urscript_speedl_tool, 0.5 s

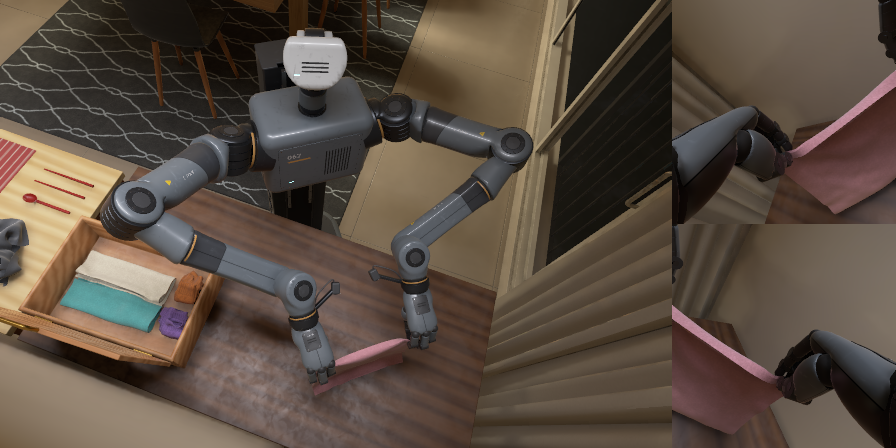R 48 1013 140, 10 96 -26, 32 -28 -90, 0, tips 16 44 121, 24 58 125, 6 56 125, -13 51 121. L 261 1015 214, 7 96 -27, -26 28 93, 0, tips 18 -44 120, 25 -61 125, 6 -58 124, -13 -53 121. Base. Camera 2074, 7 89 45, 100 -8 0

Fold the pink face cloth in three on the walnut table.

speedl(in_tool([0.002, -0.107, 0.067, 0.06, 0.00, -0.01]), a=5) # right
rq_move(255) # right
set_thumb([0.000, 0.000, 0.000]) # right
set_index([0.000, 0.000, 0.000]) # right
set_middle([0.000, 0.000, 0.000]) # right
set_ring([0.000, 0.000, 0.000]) # right
speedl(in_tool([0.004, 0.106, 0.068, -0.05, 0.00, 0.00]), a=5) # left
rq_move(255) # left
set_thumb([0.000, 0.000, 0.000]) # left
set_index([0.000, 0.000, 0.000]) # left
set_middle([0.000, 0.000, 0.000]) # left
set_ring([0.000, 0.000, 0.000]) # left
set_base([0.000, 0.000, 0.000])
